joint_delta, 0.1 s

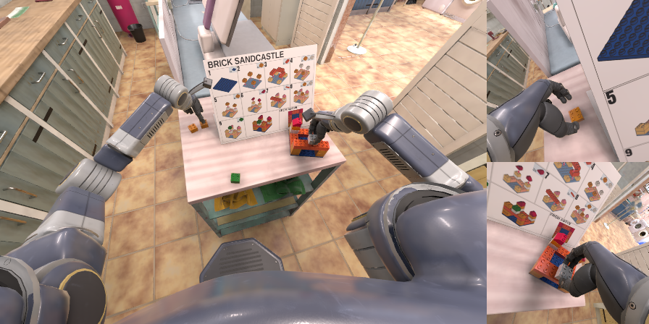R joints 81 71 -80 120 50 -83 48, 440 -324 948, 0 0 -100, 97 -26 0, 25, tips 15 27 124, 23 67 126, 5 67 125, -10 43 56, -22 41 51. L joints 20 66 -65 70 35 -71 58, 662 73 913, 5 -24 -97, -98 -19 0, 49, tips 15 -15 125, 24 -78 125, 7 -79 125, -10 -40 66, -21 -39 60. Torso joints 542. Base. Camera 102 -13 1390, 53 -9 -84, -17 -99 0

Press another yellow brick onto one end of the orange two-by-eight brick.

R502495493502492503501485t504535485i498480493m500482493r500500500l501499501 L499486496491490517499501t500501499m500499501r500499499l500499499
